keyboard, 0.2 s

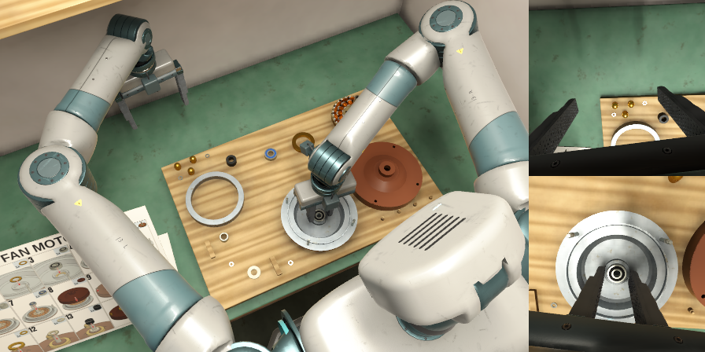R 108 1080 447, 0 100 0, 94 0 33, 38. L -284 950 668, 0 100 0, 87 0 50, 128. Base. Camera 1128, -2 89 45, 100 3 0

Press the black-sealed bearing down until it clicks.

R> x17
